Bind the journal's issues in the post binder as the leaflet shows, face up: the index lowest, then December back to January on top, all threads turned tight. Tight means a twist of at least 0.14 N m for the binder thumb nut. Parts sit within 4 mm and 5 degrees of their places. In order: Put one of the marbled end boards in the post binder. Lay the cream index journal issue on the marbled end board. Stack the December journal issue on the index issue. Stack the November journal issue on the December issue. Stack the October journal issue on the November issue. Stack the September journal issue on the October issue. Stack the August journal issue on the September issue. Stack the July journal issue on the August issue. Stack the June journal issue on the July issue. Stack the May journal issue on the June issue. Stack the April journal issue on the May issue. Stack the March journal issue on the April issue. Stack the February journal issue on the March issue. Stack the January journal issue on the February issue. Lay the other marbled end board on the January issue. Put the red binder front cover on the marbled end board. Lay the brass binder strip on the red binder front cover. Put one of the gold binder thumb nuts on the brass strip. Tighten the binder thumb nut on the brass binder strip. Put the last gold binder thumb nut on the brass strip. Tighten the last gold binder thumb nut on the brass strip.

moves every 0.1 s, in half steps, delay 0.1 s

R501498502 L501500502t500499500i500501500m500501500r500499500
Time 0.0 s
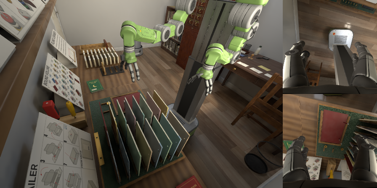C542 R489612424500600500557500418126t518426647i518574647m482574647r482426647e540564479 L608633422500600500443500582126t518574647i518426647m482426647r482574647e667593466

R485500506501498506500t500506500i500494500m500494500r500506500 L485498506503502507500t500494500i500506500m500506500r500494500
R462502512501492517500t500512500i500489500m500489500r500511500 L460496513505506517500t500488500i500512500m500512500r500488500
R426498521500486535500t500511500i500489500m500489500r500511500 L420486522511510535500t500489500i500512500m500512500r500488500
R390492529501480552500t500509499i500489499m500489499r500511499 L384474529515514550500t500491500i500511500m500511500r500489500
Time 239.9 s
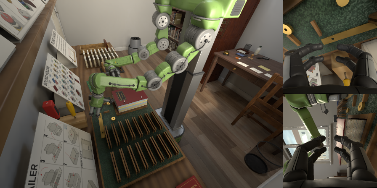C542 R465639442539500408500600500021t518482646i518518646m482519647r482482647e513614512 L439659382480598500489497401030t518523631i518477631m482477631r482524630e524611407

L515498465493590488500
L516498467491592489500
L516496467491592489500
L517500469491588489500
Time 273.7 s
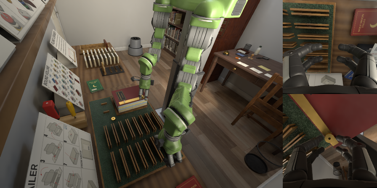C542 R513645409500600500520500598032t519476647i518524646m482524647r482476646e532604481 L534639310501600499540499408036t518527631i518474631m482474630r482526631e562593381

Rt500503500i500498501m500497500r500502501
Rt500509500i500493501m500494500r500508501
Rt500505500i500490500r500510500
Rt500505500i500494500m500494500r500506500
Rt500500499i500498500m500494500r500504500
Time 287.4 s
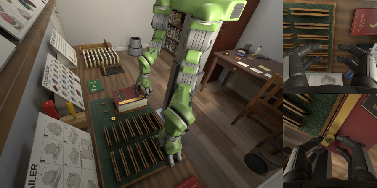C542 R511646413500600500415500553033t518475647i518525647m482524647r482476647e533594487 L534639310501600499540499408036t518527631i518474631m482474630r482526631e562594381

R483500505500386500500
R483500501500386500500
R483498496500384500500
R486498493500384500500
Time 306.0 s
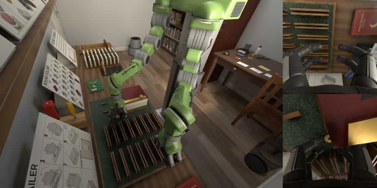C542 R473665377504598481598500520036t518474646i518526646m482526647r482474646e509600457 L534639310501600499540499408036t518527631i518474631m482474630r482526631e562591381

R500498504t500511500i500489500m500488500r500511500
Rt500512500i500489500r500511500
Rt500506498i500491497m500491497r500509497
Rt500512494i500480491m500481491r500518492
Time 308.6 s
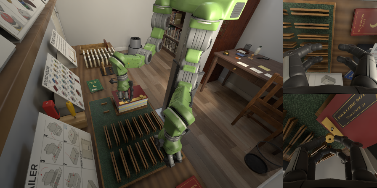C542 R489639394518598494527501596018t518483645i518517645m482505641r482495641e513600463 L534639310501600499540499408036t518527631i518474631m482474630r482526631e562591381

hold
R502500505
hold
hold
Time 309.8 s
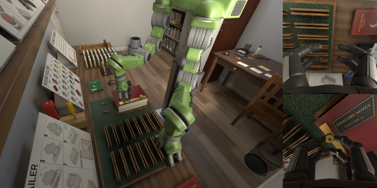C542 R486642397519598497515500599017t518483645i518517645m482505641r482495641e511599464 L534639310501600499540499408036t518527631i518474631m482474630r482526631e562592381

hold
hold
hold
hold
Rt500513495i500482493m500489495r500511495
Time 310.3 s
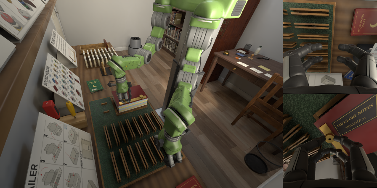C542 R486644397519598497515500599017t518483646i518516645m482505641r482495641e512600465 L534639310501600499540499408036t518527631i518474631m482474630r482526631e562592381

R504496505501498502500t500501500i500500501m500499500r500501500
R505498507502484514500t500499500i500501500m500501500r500499500
R508500508501468526500t500499500i500501500m500501500r500499500
R508502508500460529500t500499499i500502499m500501499r500498499
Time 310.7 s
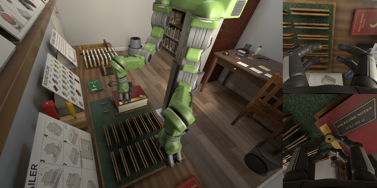C542 R486644398513599499507500600022t518480646i518518646m482507642r482493642e513600464 L533639310501600499540499408036t518527631i518474631m482474630r482526631e562592381

R506502508499462522500t500498499i500502499m500502499
R503500507501476513500t500495500i500506500m500511502r500489502
R502500505500490504500t500494501m500514504r500487504
R501498502t500496501i500504501m500513504r500487504
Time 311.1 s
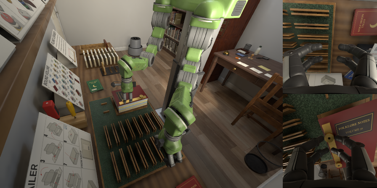C542 R486645399500600500485500599029t518477646i518522646m482512643r482488643e518605465 L534639310501600499540499408036t518527631i518474631m482474630r482526631e562592381

Rt500499501m500509503r500492503
Rt500501500r500495501
Rm500503501
Rt500505500i500495500m500496500r500504500
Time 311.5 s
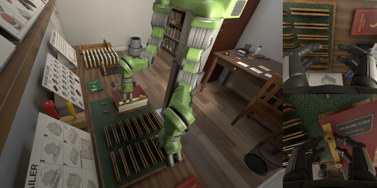C542 R486645398500600500485500599034t518475647i518525646m482523646r482477646e518606465 L534639310501600499540499408036t518527631i518474631m482474630r482526631e562592381

Rt500510500i500489500r500507500
Rt500510500r500509500
Rt500505500i500495500m500496500r500504500
Rt500499499i500500499m500496500r500504500
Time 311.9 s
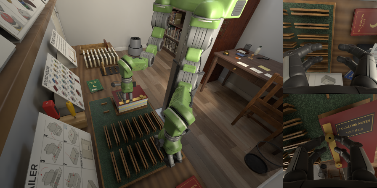C542 R486644398500600500485500599021t518481648i518519647m482519646r482483646e518606465 L534639310501600499540499408036t518527631i518474631m482474630r482526631e562592381

Ri500500499
Rt500504499i500496499m500499500r500501500
Rt500514496i500483494m500487495r500513495
Rt500524491i500470487m500475488r500525487
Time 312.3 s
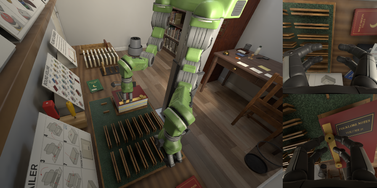C542 R486645398500600500485500599022t518481647i518519647m482516646r482486646e518606465 L534639310501600499540499408036t518527631i518474631m482474630r482526631e562592381

Rt500529485i500463479m500468481r500532480
R501498502500514500500t500526487i500465481m500478487r500522487
R501498497500540500500t500523489i500468483m500483490r500518490
R499498494500570500500t500522490i500470485m500484492r500516492
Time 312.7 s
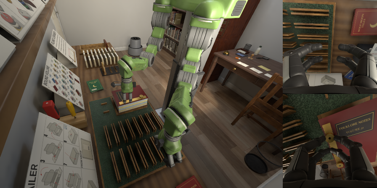C542 R486645398500600500492500600018t518483646i518517646m482506642r482496642e518605465 L534639310501600499540499408036t518527631i518474631m482474630r482526631e562592381

R498498490500596500500t500521491i500471486m500485493r500515492
R495498489500610500500m500486493
R492498491500614500500t500520491i500472487m500487493r500514493
R488498492500614500500t501519491i500473487r500513493
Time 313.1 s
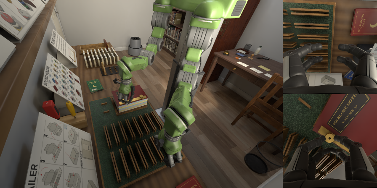C542 R486645395500600500557500582018t518483647i518517646m482506642r482495642e517601464 L534639310501600499540499408036t518527631i518474631m482474630r482526631e562592381

R487498495500614500500t501519492i500474488m500488494r500512494
R486498498500614500500i500475489m500489494
R486498502500614500500t500518492r500511494
R485498505500614500500
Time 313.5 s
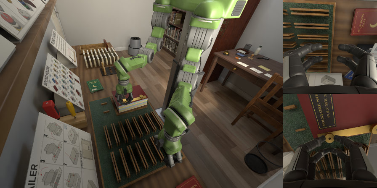C542 R482645393500600500599500514018t518483647i518517646m482506642r482495642e516596462 L534639310501600499540499408036t518527631i518474631m482474630r482526631e562592381

R484498509500614500500m500489495
R486498513500614500500
R489500514500614500500
R490498517500614500500
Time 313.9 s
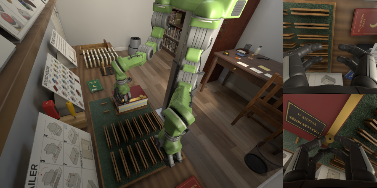C542 R479645394500600500578500437018t518483647i518517647m482506642r482495642e514592463 L534639310501600499540499408036t518527631i518474631m482474630r482526631e562592381

R494498520500612500500
R498500521500612500500
R501498522500614500500
R503498521500614500500
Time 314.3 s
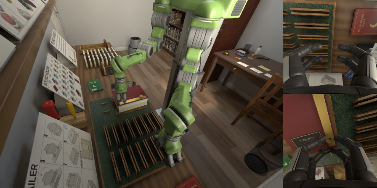C542 R477645397500600500507500400018t518483646i518517647m482506642r482495642e514589465 L533639310501600499540499408036t518527631i518474631m482474630r482526631e562592381

R507500521500612500500e505500511
R511498519500612500500e505506511
R514498516500612500500e506508508
R515500513499614498500e508500508 Le498502496
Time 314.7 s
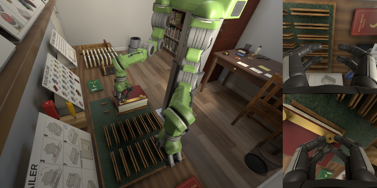C542 R479645401499600500432499427018t518483646i518518647m482506642r482495642e516588469 L534639310501600499540499408036t518527631i518474631m482474630r482526631e562592381

R518498512499614498500e507498506 Le498506496
R518498507500612500500i499473488m500488494r500512494
R519500505500612500500e507500501
R518498501500614500500e505504498
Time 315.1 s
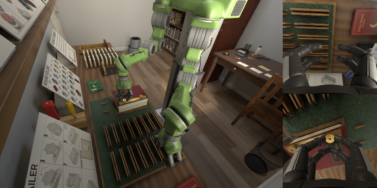C542 R482645402500600500400500499018t518483646i518518647m482506642r482495642e518588471 L534639310501600499540499408036t518527631i518474631m482474630r482526631e562592381

R518498496500614500500i499474488e504502494
R515498495499604498500i499474488e503498492
R511498495499586498500e501494493
R508498499500558500500i499473488
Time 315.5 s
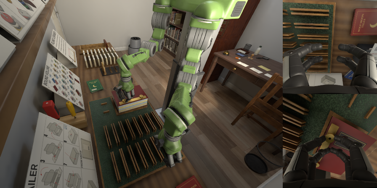C542 R485645401500600500433500574018t518483646i518517647m482506642r482495642e519588470 L534639310501600499540499408036t518527631i518474631m482474630r482526631e562593381

R504498500500528500500i499474488
Ri499474488
Ri499474488
Ri499473488
Rt500509497i499486495m500494497r500506497
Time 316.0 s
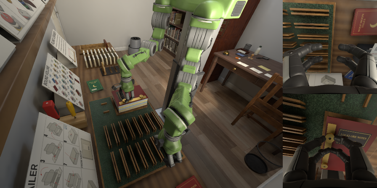C542 R486645400500600500442500582018t518483646i518517647m482506642r482495642e519587470 L534639310501600499540499408036t518527631i518474631m482474630r482526631e562593381

Rt500501500i500499500m500499500r500501500
Rt500499500i500501500m500501500r500499500
Rt500499500i500502500m500502500r500498500
R502500504t500498500i500502500m500502500r500498500
Rt500498500i500502500m500502500r500498500
Rt500493499i500506500m500511502r500488502
Rt500495500i500504500m500512503r500486503
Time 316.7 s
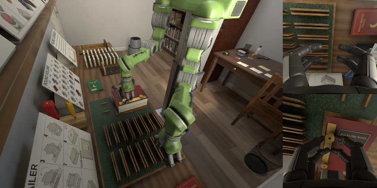C542 R486645400500600500442500582025t518479647i518521647m482510643r482492643e519587470 L534639310501600499540499408036t518527631i518474631m482474630r482526631e562593381

Rt500497500m500512503r500487503
Rm500508502r500491502
R500498504500484500500
R497498508500458500500
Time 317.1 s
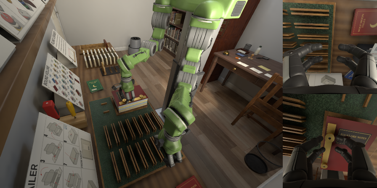C542 R486645400500600500441500581033t518475647i518524647m482522646r482478646e519587470 L534639310501600499540499408036t518527631i518474631m482474630r482526631e562593381

R491498510500430500500
R490500511500406500500m500501500 Le499492498
R487498510498392501500
R484498507498388501500
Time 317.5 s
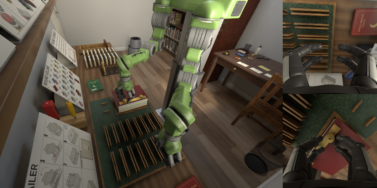C542 R484645402500600500407500538033t518475647i518524647m482524646r482476646e519589471 L534639310501600499540499408036t518527631i518474631m482474630r482526631e562592381

R484498503500386500500e487522490 Le499498498
R484498498500386500500
R485498496500386500500
R486496493500386500500
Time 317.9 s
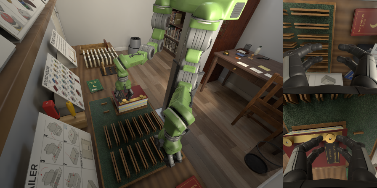C542 R480645402500600500409500458033t518475647i518524647m482524646r482476646e517594470 L534639310501600499540499408036t518527631i518474631m482474630r482526631e562592381

R490500491500386500500
R493498490500388500500
R494498487498388501500
R498498486498386501500
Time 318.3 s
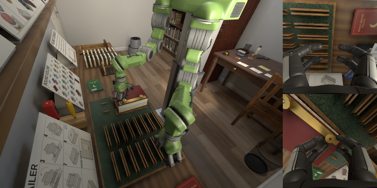C542 R478645399500600500469500405033t518475647i518524647m482524646r482476646e514595466 L534639310501600499540499408036t518527631i518474631m482474630r482526631e562591381

R502498486500386500500
R507498486500386500500
R510498487500386500500
R511498491498386501500
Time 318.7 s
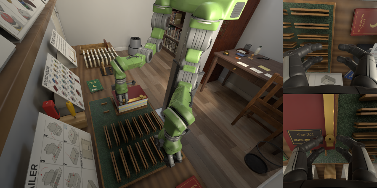C542 R478645396500600500549500413033t518475647i518524647m482524646r482476646e513597463 L534639310501600499540499408036t518527631i518474631m482474630r482526631e562591381

R515498494498386501500
R517500495500386500500
R518498496500388500500
R518498501500388500500
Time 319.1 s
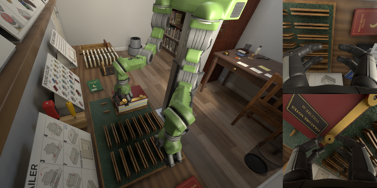C542 R481645393500600500597500477033t518475647i518524647m482524646r482476646e514599461 L534639310501600499540499408036t518527631i518474631m482474630r482526631e562591381

R518498505500386500500
R517500510500386500500
R516498511498396501500
R512498512500414500500
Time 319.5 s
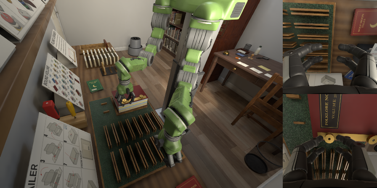C542 R484645394500600500584500555033t518475647i518524647m482524646r482476646e516602462 L534639310501600499540499408036t518527631i518474631m482474630r482526631e562591381

R508498509500442500500
R504498505500474500500
R502500504500494500500
hold
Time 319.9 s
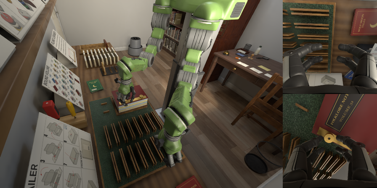C542 R486645395500600500560500580033t518475647i518524647m482524646r482476646e517605463 L534639310501600499540499408036t518527631i518474631m482474630r482526631e562591381

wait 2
Rt500504499i500496499m500498500r500502500
Rt500506499i500494499m500492500r500508500
Rm500490500r500510500
Rt500501500i500495500m500495500r500504500
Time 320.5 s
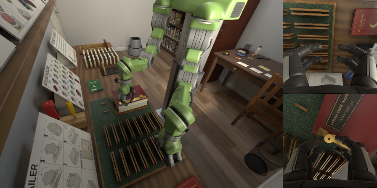C542 R486645395500600500560500580026t518479646i518521646m482521647r482480646e517605463 L534639310501600499540499408036t518527631i518474631m482474630r482526631e562591381

Rt500499500i500496500m500495500r500504500
Rt500501500i500499500m500499500r500501500
Rt500511496i500486494m500486494r500515494
Rt500521492i500473487m500474487r500527487
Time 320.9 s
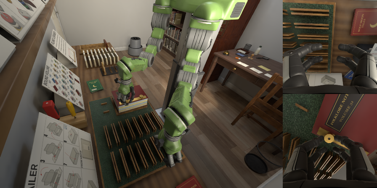C542 R486645395500600500560500580024t518478647i518518647m482515646r482485646e517605463 L534639310501600499540499408036t518527631i518474631m482474630r482526631e562591381

R499498503500504500500t500526488i500465481m500468481r500532481
R497496499500528500500m500476485r500523485
R494496496500556500500t500526488i500465481m500475485r500524485
R491496495500584500500t501523490i500468484m500479488r500521488
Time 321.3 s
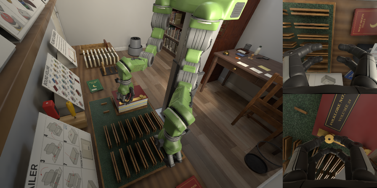C542 R485645395500600500570500571019t518482646i518517646m482505642r482495642e517604462 L534639310501600499540499408036t518527631i518474631m482474630r482526631e562591381

R487496495500604500500i500467482m500477487r500522487
R486498498500614500500t501524489i500465481m500476486r500524486
R486496502498616501500
R483498505499616503500
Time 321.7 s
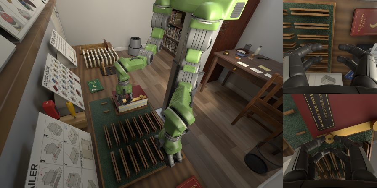C542 R482645393500600500600500504018t519483646i518516646m482505642r482495642e515600461 L534639310501600499540499408036t518527631i518474631m482474630r482526631e562591381

R484498509500616500500e491486500
R486496513500616500500e492488501 Le498502496
R488498516500616500500
R491498519500616500500
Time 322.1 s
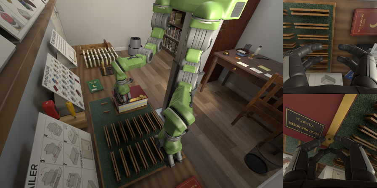C542 R479645395500600500570500428018t519483646i518517646m482505642r482495642e514597462 L534639310501600499540499408036t518527631i518474631m482474630r482526631e562591381

R494498520500616500500t500522489i500466482r500523486
R498498521500614500500
R501498522500614500500i500467482m500477486r500522486
R505498522500616500500
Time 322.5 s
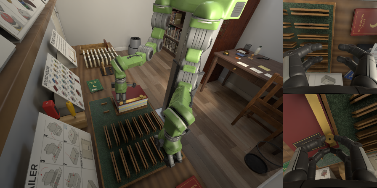C542 R478645398500600500494500400018t519483645i518517646m482505642r482495642e514594465 L534639310501600499540499408036t518527631i518474631m482474630r482526631e562592381

R509498520500616500500e505492511
R513498519500616500500
R514498518499616498500i501465481r500523486
R517498514499616498500
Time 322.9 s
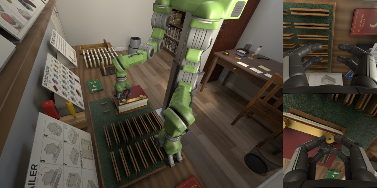C542 R479645401499600500421499438018t519483645i518517646m482505642r482495642e516592469 L534639310501600499540499408036t518527631i518474631m482474630r482526631e562592381

R519498509502614499500
R520498506502614499500e507492501
R521498502500616500500e507500501
R519498498500616500500e505502498
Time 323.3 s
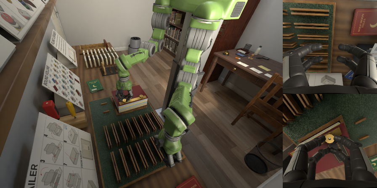C542 R482645402500600500401500517018t519483645i518517646m482505642r482495642e518589471 L534639310501600499540499408036t518527631i518474631m482474630r482526631e562592381

R517498495500612500500e504496494
R515498494500596500500
R511498495500576500500
R508498499497544499500
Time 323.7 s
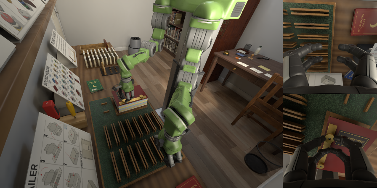C542 R485645400500600501439499579018t519483645i518517646m482505642r482495642e519588470 L534639310501600499540499408036t518527631i518474631m482474630r482526631e562592381

hold
R503498503500502500500
hold
Rt499523489i501466481m500476485r500524485
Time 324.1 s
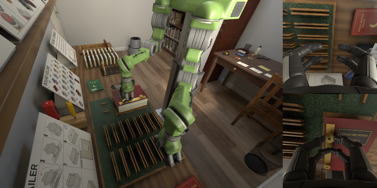C542 R486645400500600500450500587018t519483646i518516646m482505642r482495642e519587470 L534639310501600499540499408036t518527631i518474631m482474630r482526631e562592381

Rt500518492i501473487m500481490r500518490
Rt500506498i500490497m500493497r500507497
Rt500499500i500501500m500501500r500499500
Rt500499500m500501500r500499500
Rt500499500i500502500m500501500r500499500
Rt500498500i500502500m500502500r500498500
Rt500494500i500505500m500508501r500492501
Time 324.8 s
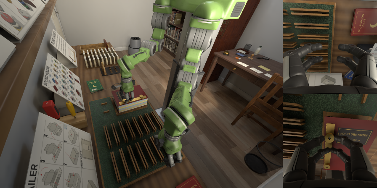C542 R486645400500600500450500587023t519480646i518519646m482508643r482493643e519587470 L534639311501600499540499408036t518527631i518474631m482474630r482526631e562592381

Rt500493500i500506500m500513502r500487502
Rt500496500i500504500m500513502r500486502
Rt500500501m500510502r500489502
R500498504500496500500
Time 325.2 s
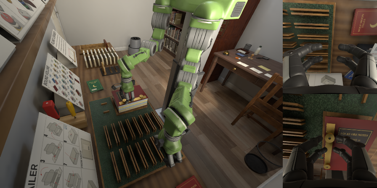C542 R486645400500600500450500587034t519474646i518524646m482518645r482483645e519587470 L534639310501600499540499408036t518527631i518474631m482474630r482526631e562592381

R499498507500472500500m500503501
R495498509500442500500t500501500m500502501r500498501
R490498513500412500500
R488500512500392500500e493526503 Le499498498
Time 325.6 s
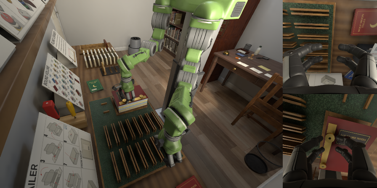C542 R485645401500600500433500574033t519475647i518524646m482523646r482476646e519588470 L534639310501600499540499408036t518527631i518474631m482474630r482526631e562592381

R485500511500384500500
R484498507500382500500
R483496501499382498500
R484500498500382500500
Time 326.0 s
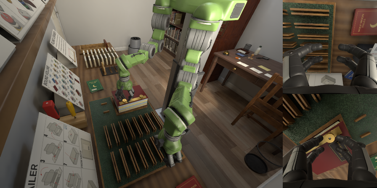C542 R482645402500600500400500503033t519476647i518524646m482524647r482475647e518592470 L534639310501600499540499408036t518527631i518474631m482474630r482526631e562591381

R484498494498382501500
R488498492500382500500
R489498490500380500500
R493500488500380500500
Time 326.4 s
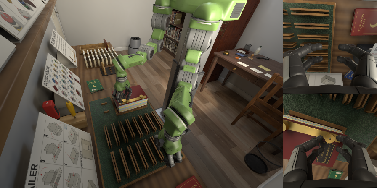C542 R479645401500600500432500427033t519476647i518524646m482524647r482475647e515595468 L534639310501600499540499408036t518527631i518474631m482474630r482526631e562591381

R498498486500382500500
R502498484500382500500
R504498485498382501500
R508498488498382501500
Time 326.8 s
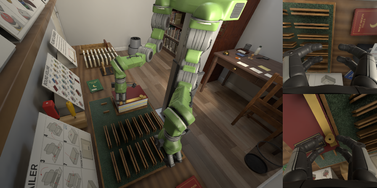C542 R478645397500600501511501401033t519476647i518524646m482524647r482475647e514596464 L534639310501600499540499408036t518527631i518474631m482474630r482526631e562591381

R510498489500382500500
R514498492500382500500
R516498493500382500500
R518498496500382500500
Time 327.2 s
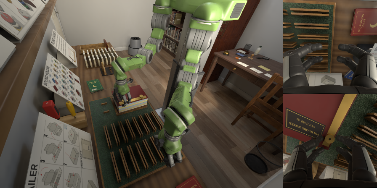C542 R479645394500600500583500444033t519476647i518524646m482524647r482475647e514598462 L534639310501600499540499408036t518527631i518474631m482474630r482526631e562591381

R520498500500382500500
R519498505500382500500
R519500509500380500500
R516500512500384500500
